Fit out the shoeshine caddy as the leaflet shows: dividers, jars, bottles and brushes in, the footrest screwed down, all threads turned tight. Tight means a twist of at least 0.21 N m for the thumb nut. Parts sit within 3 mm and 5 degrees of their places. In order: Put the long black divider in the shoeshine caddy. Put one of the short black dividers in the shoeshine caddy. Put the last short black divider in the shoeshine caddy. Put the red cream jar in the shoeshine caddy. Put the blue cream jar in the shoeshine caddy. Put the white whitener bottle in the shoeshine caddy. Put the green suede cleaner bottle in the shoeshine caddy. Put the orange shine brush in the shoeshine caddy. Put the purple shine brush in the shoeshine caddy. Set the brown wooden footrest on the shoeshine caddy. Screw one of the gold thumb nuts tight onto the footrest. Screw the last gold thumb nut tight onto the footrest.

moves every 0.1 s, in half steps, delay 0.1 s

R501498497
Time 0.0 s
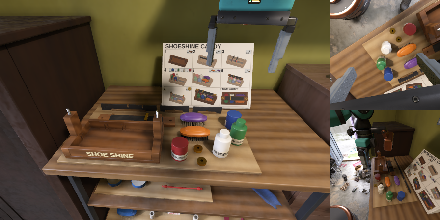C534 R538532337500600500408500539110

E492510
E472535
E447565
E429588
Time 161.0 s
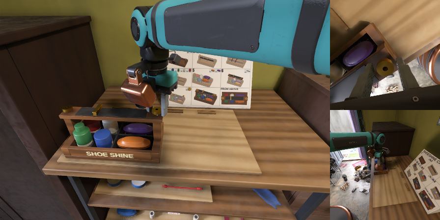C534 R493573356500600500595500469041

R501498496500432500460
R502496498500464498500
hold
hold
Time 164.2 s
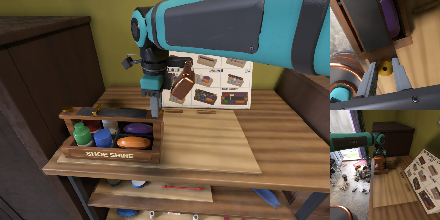C534 R493574356500600500539500592027

R501496497500590500500
hold
hold
hold
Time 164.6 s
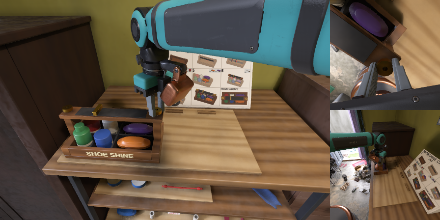C534 R493574356500600500571500570027

hold
R501496499500500500515
R501496499500500500514
hold
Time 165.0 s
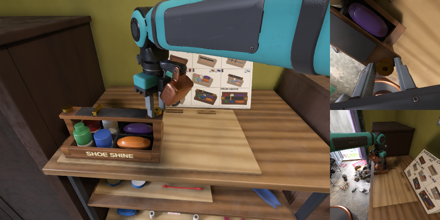C534 R493573356500600500571500570041

hold
hold
R501498496500468500500
R501498496500424500500
R500498497500386500500
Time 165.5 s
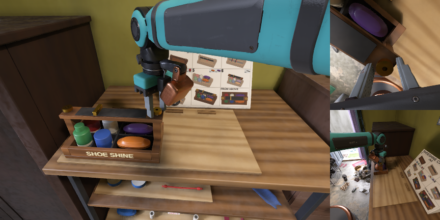C534 R493574356500600500565500576041

R500496497500366500500
R501496497502360499500
R501496498502358499500
R502496498500358500500
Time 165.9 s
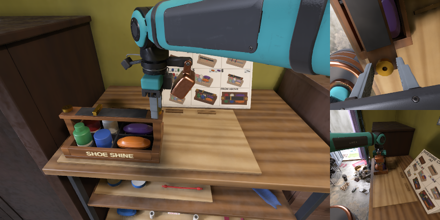C534 R493573356500600500498500600041

R500498498500358500500
R501498498500356500500
R502498497500356500500
R501496496500356500500
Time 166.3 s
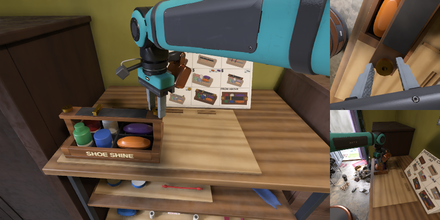C534 R493574356500600500433500574041

R500496497500358500500
R501496497500358500500
R502498498500358500500
R502498498500358502500
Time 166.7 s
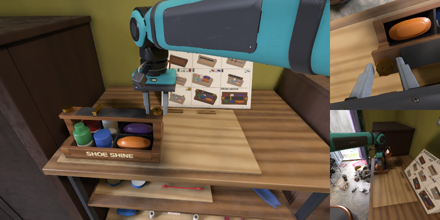C534 R493573356501600500400501493041

R500498498500358502500
R501496498500358500500
R501496498500358500500
R501496499500358500500
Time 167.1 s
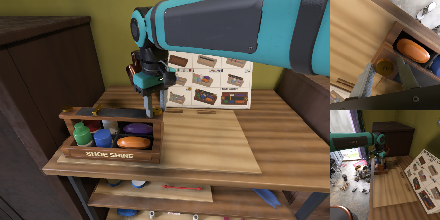C534 R493574356500600500436500423041

R502496496500356500500
R501498497500356500500
R501498496500358500500
R500498498500358500500
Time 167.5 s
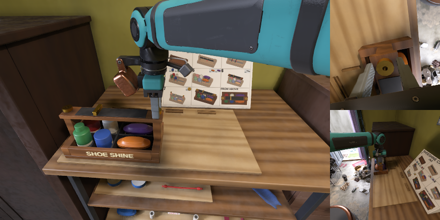C534 R493573356500600500512500401041

R500496498500358500500
R501496498500358500500
R501496498498358499500
R501496499499368499500
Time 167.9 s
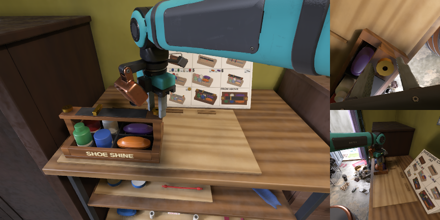C534 R493573356500600501580500440041

R501498497499392498500
R501498497500424500460
R501498496500458500500
hold
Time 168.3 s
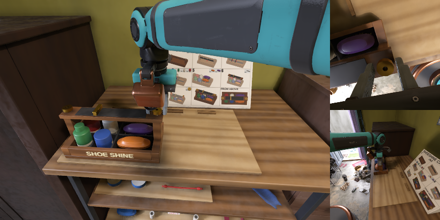C534 R493574356500600500600500494027

hold
R500496498500516500500
R500496498500558500500
R502496498500598500500
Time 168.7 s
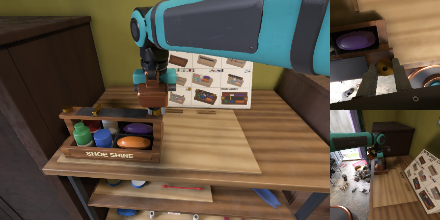C534 R493574356500600500600500494027

R502496498500626500500
R501496498501638502500
R501496497501642502500
R500496497501642502500
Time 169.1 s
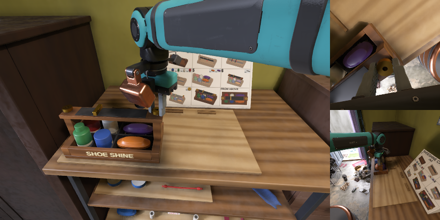C534 R493574356500600500580500440027

R500496497500642500500
R501496498502642501500
R501496498502642501500
R500496498502642500500
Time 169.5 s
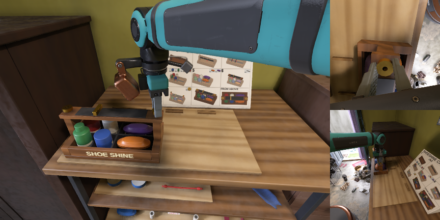C534 R493574356500600500502500400027

R500496498502642500500
R499496498502642499500
R501496497502642499500
R500496497502642499500
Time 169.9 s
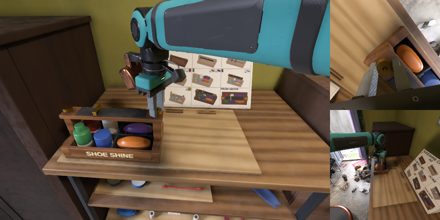C534 R493574356500600500429500429027

R501496498503642500500
R501496498502642501500
R501496498502642501500
R500496498502642500500
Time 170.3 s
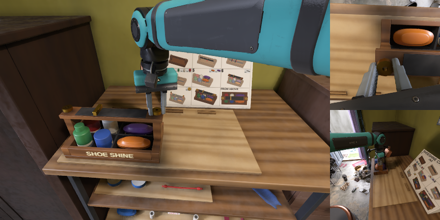C534 R493574356500600500400500502027

R502496498502642500500
R501496497500642500500
R502496499500642500500
R501496499500642500500
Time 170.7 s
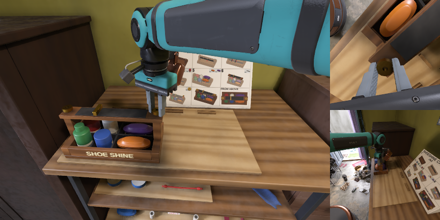C534 R493574356500600500432500573027

R501496498500642500500
R501496498500642500500
R500496498500642500500
R502496498500642500500
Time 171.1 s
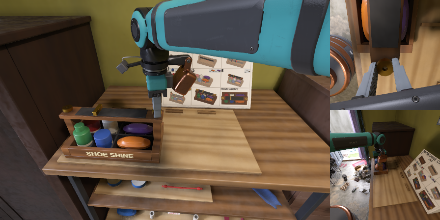C534 R493574356500600500506500600027

R502496498500634500500
R501496497500598500500
hold
R500496497500522500500
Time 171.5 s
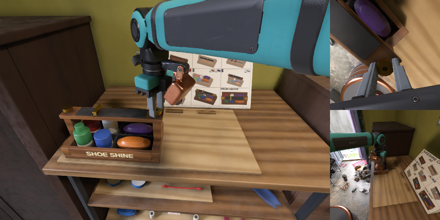C534 R493574356500600500568500574027

hold
hold
hold
hold
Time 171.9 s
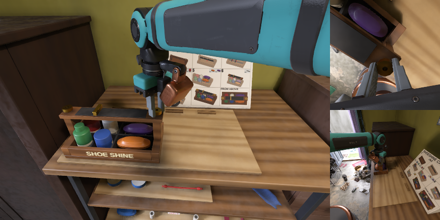C534 R493574356500600500571500570027

R501496499500500500514
hold
hold
hold
R501498496500476500500
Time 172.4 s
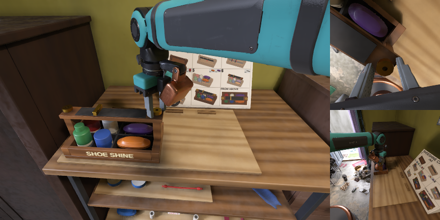C534 R493574356500600500571500570041

R501498496500432500500
R501498496500392500500
R500498497500368500500
R501496497500360500500
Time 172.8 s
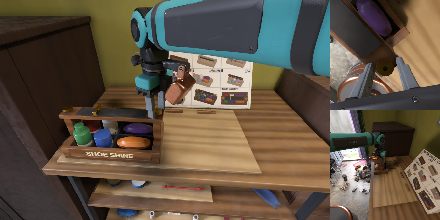C534 R493574356500600500540500592041

R501496497500358500500
R502496498500358500500
R502498498500358500500
R501498498502358501500
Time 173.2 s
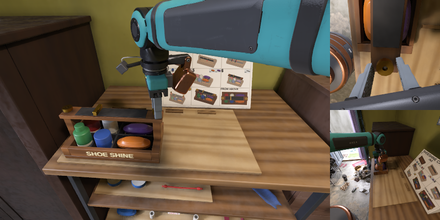C534 R493574356500600500462501592041

R501498498502358501500
R500496497500358500500
R500496497500358500500
R501496497500356500500
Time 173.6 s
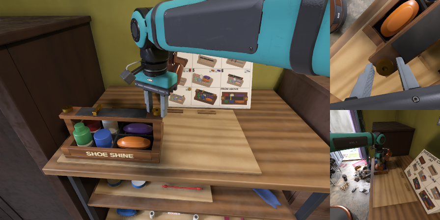C534 R493574356500600500407500536041

R501498498500356500500
R502496498500358500500
R502498498500358500500
R501496496500358500500
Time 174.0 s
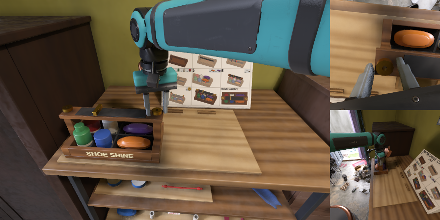C534 R493574356501600500410501457041

R502498497500358500500
R500496497500358500500
R500498497498358501500
R501496497498356501500
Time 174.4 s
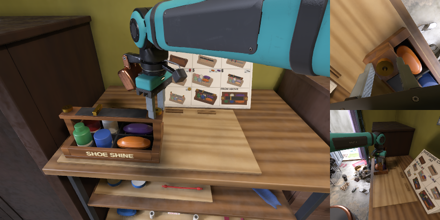C534 R493574356501600500468500405041

R502498498500356500500
R502496498500358500500
R500496498500358500500
R501496498500358500500
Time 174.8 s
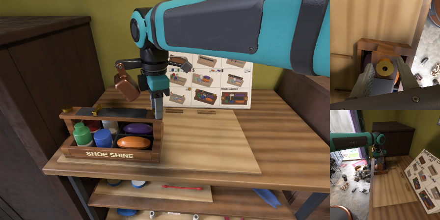C534 R493574356500600500538500407041

R501498498500358500500
R501498499500364500500
R501498497500388500500
R501496497499418498460
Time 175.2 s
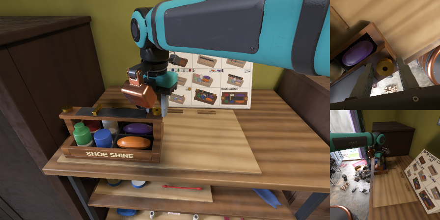C534 R493574356500600500596500471041

R502496498500452498500
hold
R502498498500492500500
hold
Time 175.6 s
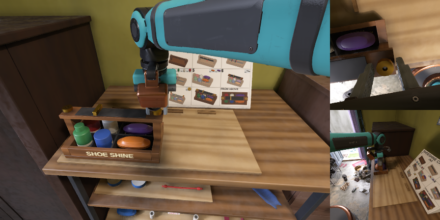C534 R493574356501600500600500499041

hold
R500496496
hold
R500496496500510500500
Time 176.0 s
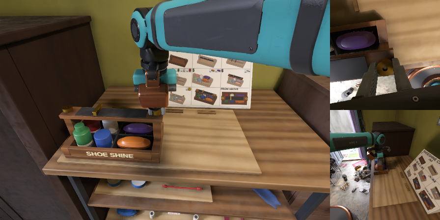C534 R493574356500600500600500499027

R500496496500550500500
R500496496500592500500
R502496498500624500500
R502496498500636500500
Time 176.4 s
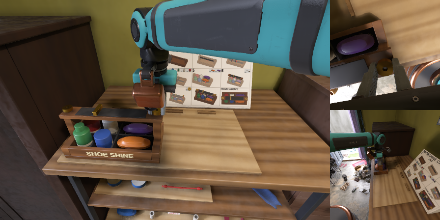C534 R493574356500600500595500469027

R501496497500640500500
R501496497501642502500
R500496497501642501500
R499496497502642501500
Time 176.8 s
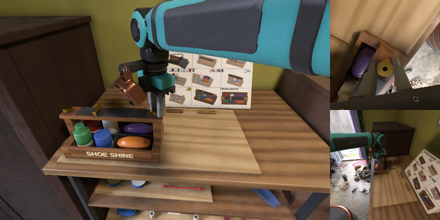C534 R493574356500600500545500411027

R499496497502642501500
R500496498502642500500
R500496498502642500500
R500496498502642500500
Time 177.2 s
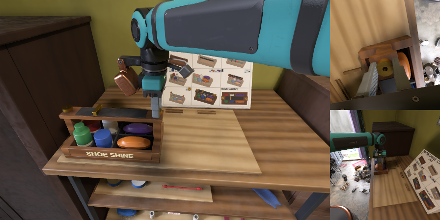C534 R493574356500600500467500406027

R499496498502642499500
R499496498502642499500
R501496499501642499500
R501496498503642499500
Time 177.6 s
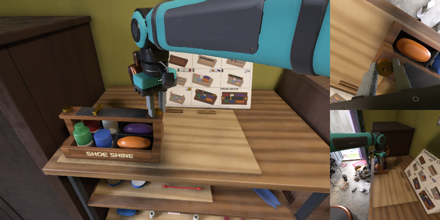C534 R493574356500600500409500459027

R501496498502642501500
R500496498502642500500
R500496498502642500500
R502496499502642499500
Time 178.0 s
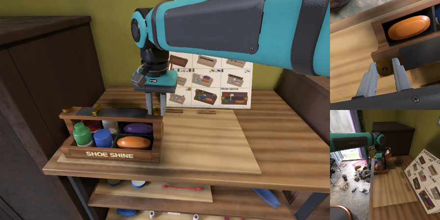C534 R493574356500600500407500537027

R502496499500642500500
R502496499500642500500
R501496498500642500500
R501496498500642500500
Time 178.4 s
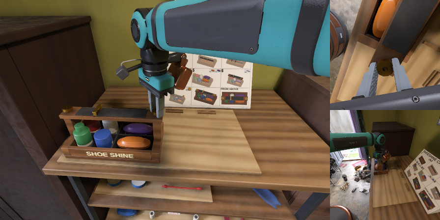C534 R493574356500600500462500593027

R501496498500642500500
R502496498500642500500
R502496498500640500500
R501496497500606500500
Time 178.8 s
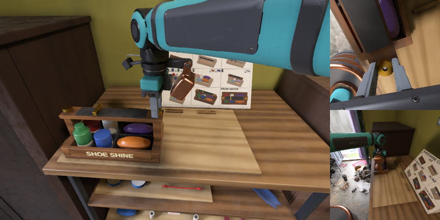C534 R493574356500600500540500591027

R501496497500562500500
R500496497500526500500
hold
hold
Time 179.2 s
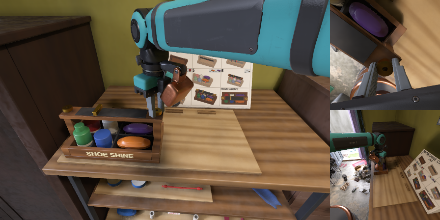C534 R493574356500600500570500571027

hold
R503496497500500500514
hold
hold
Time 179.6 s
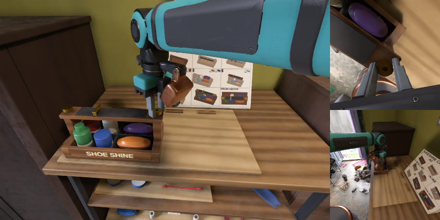C534 R493574356500600500571500570041

hold
R500498497500484500500
R500498497500442500500
R500498497500400500500
